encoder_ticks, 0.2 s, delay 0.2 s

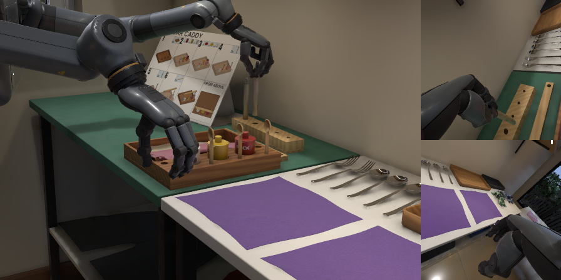R joints 103 136 -122 140 48 -61 76, 412 -489 956, 0 -1 -100, 76 -65 0, 55, tips 16 11 124, 27 82 125, 6 83 125, -16 83 121. L joints 65 39 -48 81 45 -71 37, 745 114 995, 9 4 -100, -98 19 -8, 0, tips 17 -38 123, 23 -47 122, 6 -61 125, -14 -43 57. Torso joints 599. Base. Camera 294 -1378 1264, 20 94 -29, 98 -21 2
3216,3600,657,3644,2596,1353,2915,55,16,11,124,27,82,125,6,83,125,-16,83,121,2789,2489,1505,2973,2557,1236,2472,0,17,-38,123,23,-47,122,6,-61,125,-14,-43,57,599,0,0,2048

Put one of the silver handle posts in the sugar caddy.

3217,3601,659,3645,2599,1352,2913,56,16,11,124,26,83,125,6,83,125,-15,83,121,2815,2443,1470,2983,2533,1214,2530,0,21,-70,107,23,-35,116,6,-37,112,-13,-43,57,598,0,0,2048
